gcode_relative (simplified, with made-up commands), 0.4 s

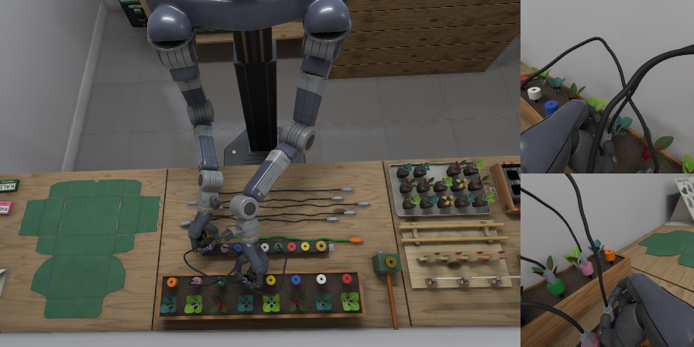R 599 -167 62, 65 37 -66, 52 -85 4, 3, tips 18 34 106, 18 59 107, 7 45 63, -10 43 56, -22 42 51. L 710 -48 126, 60 -46 -66, -63 -78 -3, 3, tips 18 -33 107, 18 -58 108, 6 -45 63, -10 -43 57, -22 -42 51. Base. Camera 760 55 1143, -37 -4 -93, 2 100 -5

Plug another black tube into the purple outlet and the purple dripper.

T1 G91 G1 X0.0 Y1.2 Z-0.5 A0.0 B0.0 C0.0 S0.0
T1 M100 (thumb) 1.4 7.0 -5.9
T1 M100 (index) 1.3 -5.5 -6.0
T1 M100 (little) -0.7 -0.7 -0.3
T2 G91 G1 X-1.0 Y-0.9 Z-0.7 A0.0 B-0.5 C0.0 S0.5
T2 M100 (thumb) 1.6 -11.0 -9.4
T2 M100 (index) 2.0 9.6 -8.9
T2 M100 (middle) 0.0 0.0 -1.0
T2 M100 (little) 0.0 0.2 0.0
